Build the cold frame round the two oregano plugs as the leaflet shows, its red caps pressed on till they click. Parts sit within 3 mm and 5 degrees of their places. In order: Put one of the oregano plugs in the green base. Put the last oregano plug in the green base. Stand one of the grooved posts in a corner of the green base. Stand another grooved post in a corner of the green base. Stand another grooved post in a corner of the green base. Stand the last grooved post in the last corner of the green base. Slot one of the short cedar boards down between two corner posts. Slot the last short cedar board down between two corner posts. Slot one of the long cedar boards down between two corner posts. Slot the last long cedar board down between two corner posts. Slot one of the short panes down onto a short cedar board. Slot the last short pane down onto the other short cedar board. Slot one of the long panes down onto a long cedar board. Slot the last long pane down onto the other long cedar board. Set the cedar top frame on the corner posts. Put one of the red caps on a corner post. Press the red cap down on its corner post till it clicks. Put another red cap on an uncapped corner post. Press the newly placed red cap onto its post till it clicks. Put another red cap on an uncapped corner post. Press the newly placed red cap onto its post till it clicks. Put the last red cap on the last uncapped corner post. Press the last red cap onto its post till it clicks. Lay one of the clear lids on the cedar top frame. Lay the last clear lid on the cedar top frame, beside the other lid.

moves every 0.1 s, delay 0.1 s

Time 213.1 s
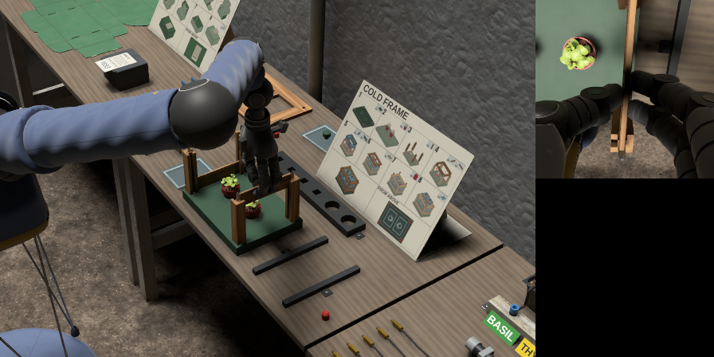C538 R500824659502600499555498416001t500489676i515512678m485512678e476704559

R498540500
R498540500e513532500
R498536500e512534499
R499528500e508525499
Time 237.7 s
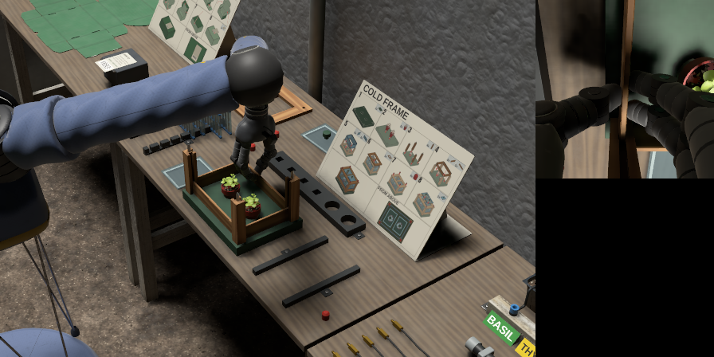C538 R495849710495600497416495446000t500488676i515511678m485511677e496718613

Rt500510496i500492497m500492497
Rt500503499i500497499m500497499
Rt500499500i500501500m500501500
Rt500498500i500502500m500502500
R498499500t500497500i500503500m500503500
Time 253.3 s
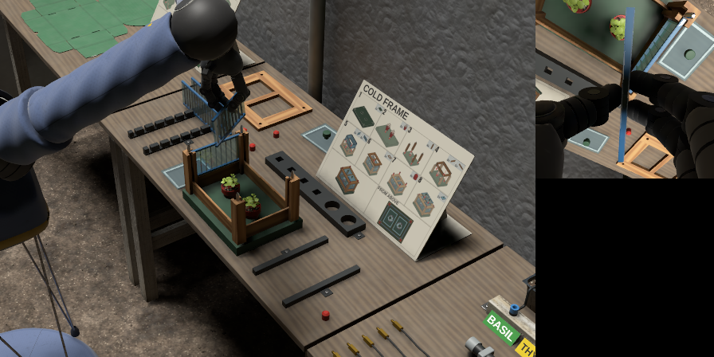C538 R481793703507600506414503551001t500488676i515511678m485511678e475682592

R528489446497518504500e494513455
R528492446497517503500e494515458
R528498447497516502500e494517460
R525505452498514502500e496518466
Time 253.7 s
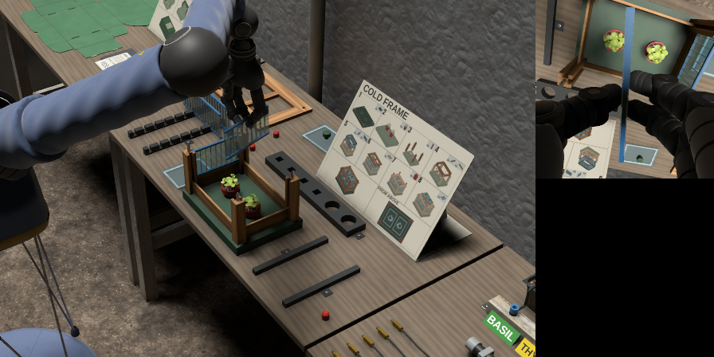C538 R493789679502600503430499572001t500488676i515511678m485511678e472687570

R519515461498511502500e500520476
R512520474497508501500e503517485
R505519489498504500500e505512495
R501512498
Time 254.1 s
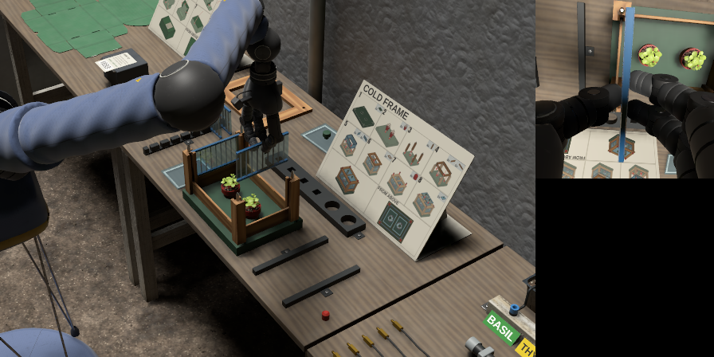C538 R502794662499600501444499583001t500488676i515511678m485511678e471695558

hold
R498500500
R498499500500501499500
hold
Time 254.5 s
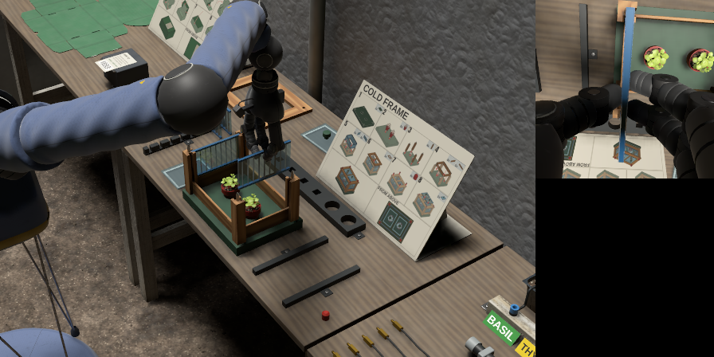C538 R503798661499600500445500583001t500488676i515511678m485511678e472696558

R499498501500500500500
R499501501
R500508500500501499500
R500513500
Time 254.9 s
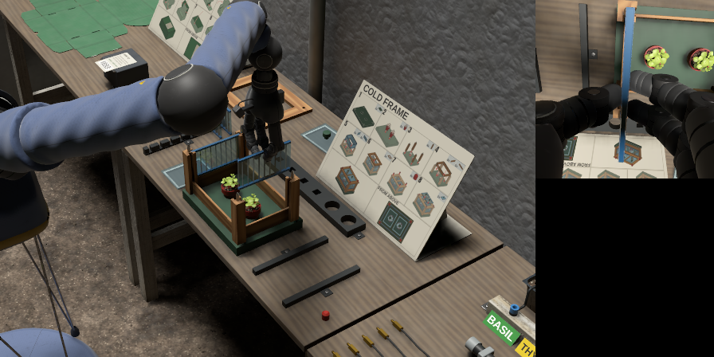C538 R503798661499600500445500584001t500488676i515511678m485511678e472696558

R499515500
R499514500
R498513500
R498516501e504508500
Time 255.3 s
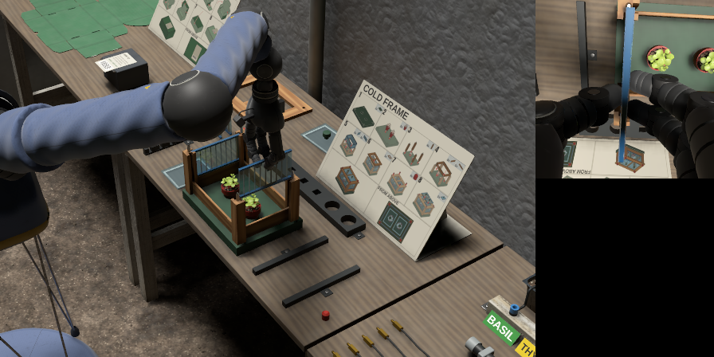C538 R504805661500600500446500584001t500488676i515511678m485511678e474700559

R498524501e506511502
R498531500e508515501
R499536500e510519501
R498533500e509517501
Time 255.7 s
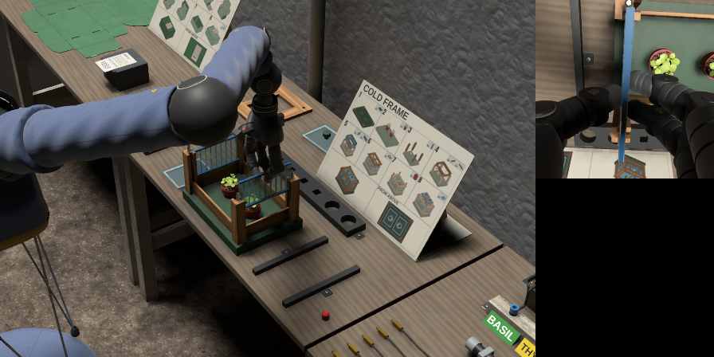C538 R503816661500600500446500584001t500488676i515511678m485511678e476704560

R498524500
R498512500500500499500
R498504500t500509496m500490495
hold
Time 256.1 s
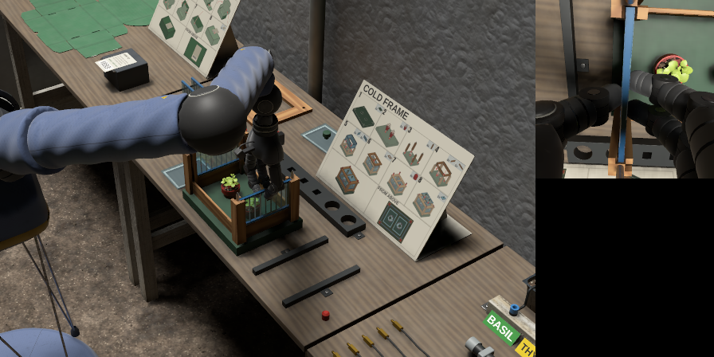C538 R504828661500600500446501584001t500488676i515511678m485511678e479708561

hold
Rt500504498i500495498m500495498
R499498500t500500501i500500501m500500501
Rt500499500i500502500m500502500
Rt500498500i500503500m500503500
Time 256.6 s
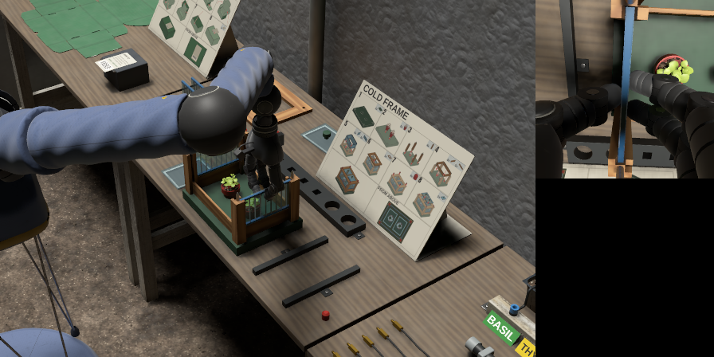C538 R504827661500600500446501584003t500487676i515512679m485512678e479709561

Rt500496499i500504499m500504499
R498497501t500496500
R498487501i500504500m500503500
R498474501
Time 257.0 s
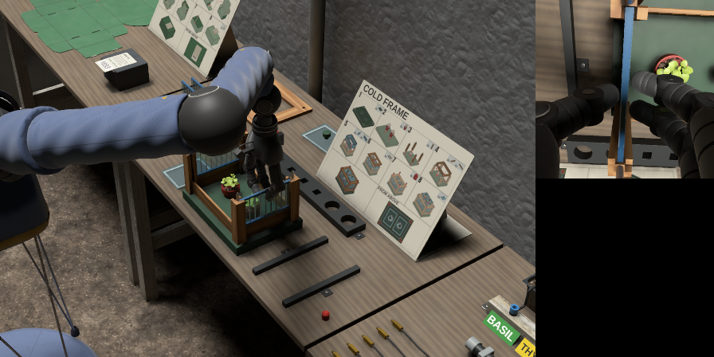C538 R503827661500600500446501584011t500483676i515516678m485516677e479709561

R497461503500498500500t500498500e491485497
R495454509500496499500t500498501e490479502
R489461528501492498500e497478518
R482474545501487498500e504478535
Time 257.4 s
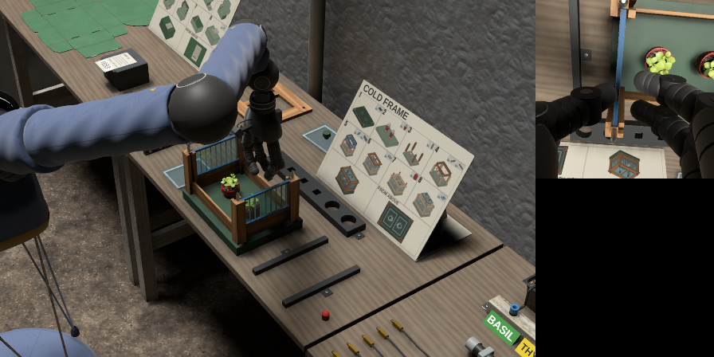C538 R502810664502600501442500582014t500481676i515518678m485517678e476702560

R479487554500484498500m500501500e508480544
R477495557501483498500e509485546
R476500557502482497500e508488546
R476503556502481496500e508490547
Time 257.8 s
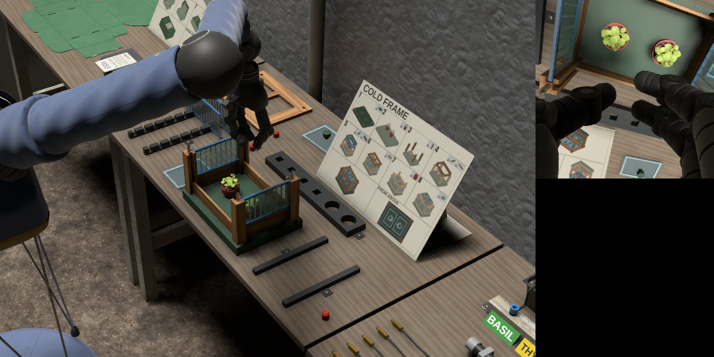C538 R493806688505600502424503565015t500480677i515518678m485518678e478692579

R476505555502480496500e507493549
R477507556502479496500e506495551
R477508556501479496500e504497552
R477508556501478495500e502498553
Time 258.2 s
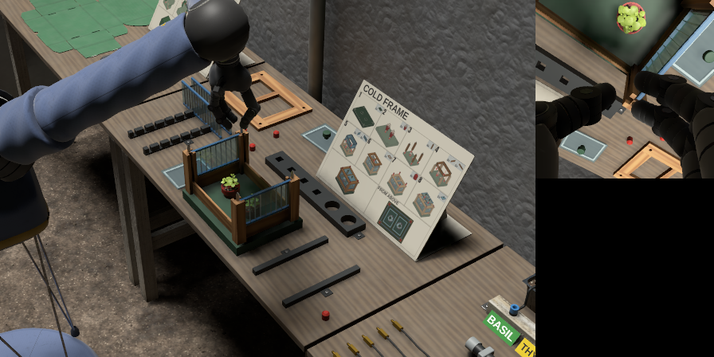C538 R483809713510599505408507539015t500480677i515518678m485518678e480686603

R477509556501478495500e500498554
R477508557501478495500e497499555
R477508556500478495500e495500556
R478509555500479494500e492501556
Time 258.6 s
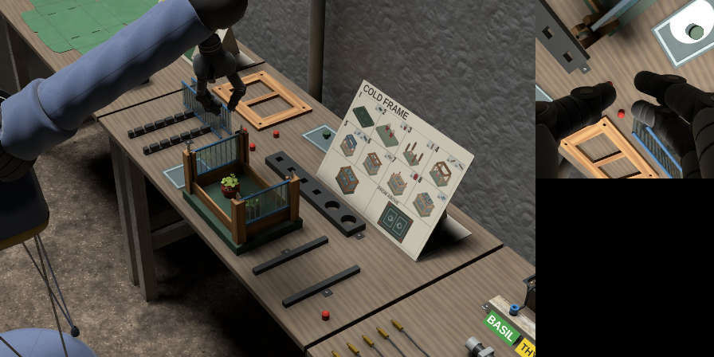C538 R474813738515599509401514507015t500480677i515518678m485518678e479684629

R478509556500479494500e490502556
R477510557500480494500e487505556
R477511556499481495500e485506556
R478513555499482495500e483508555
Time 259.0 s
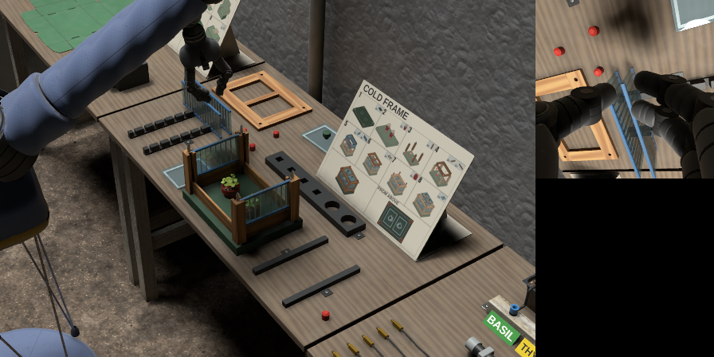C538 R464818762520597512405522476015t500480677i515518678m485518678e473684655

R479514554500484494500e482511554
R480517552500485495500e482514552
R483519543499488496500
R487521533500491497500
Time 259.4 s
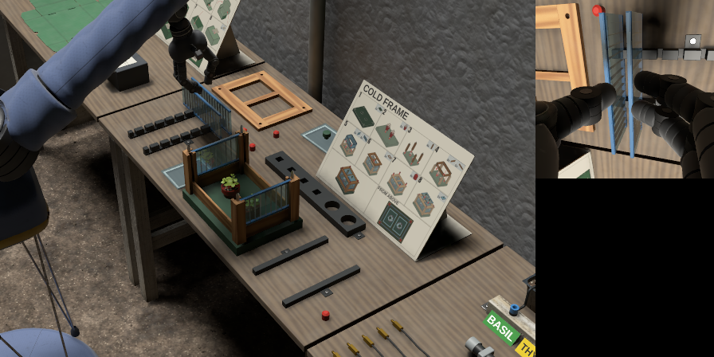C538 R455825786523596515416527454015t500480677i515518678m485518678e464687680

R493519519501494498500
R498515506
R499507500501499499500
hold
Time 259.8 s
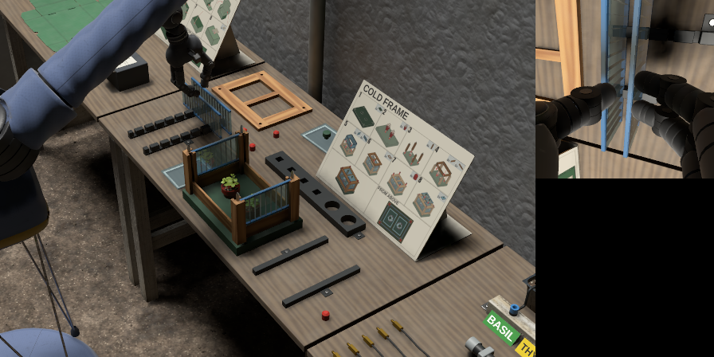C538 R453833793524596516420529448015t500480677i515518678m485518678e461693691

R499499500
hold
R499501500
R499511500
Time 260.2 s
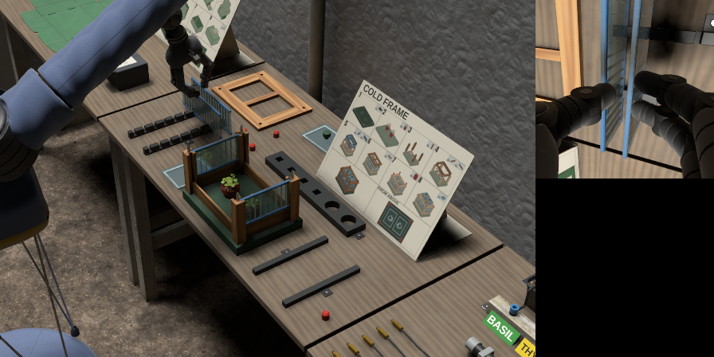C538 R453833793525595517420530448015t500480677i515518678m485518678e462693691

R499521500499501500500t500505500i500496500m500497500e502514510
R499524500i500495500m500496500
R498519500t500505500i500495500m500496500
R498510499t500505500i500495500m500496500
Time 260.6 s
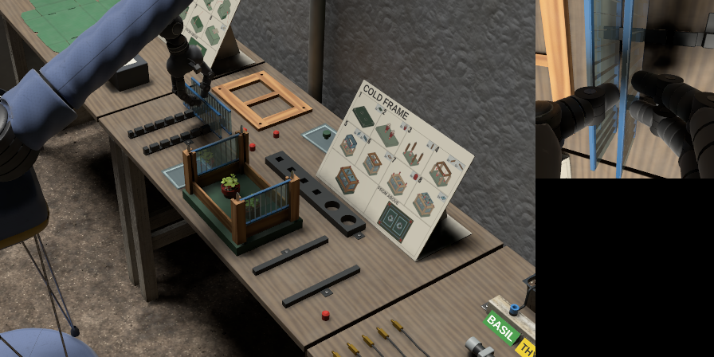C538 R453842793525596515420529448008t500484677i515515678m485515678e462698694

R499502499t500505500i500495500m500496500
Rt500501500i500499500m500496501
Rt500503498i500497498m500499499
R499499501t500508496i500494497m500496497
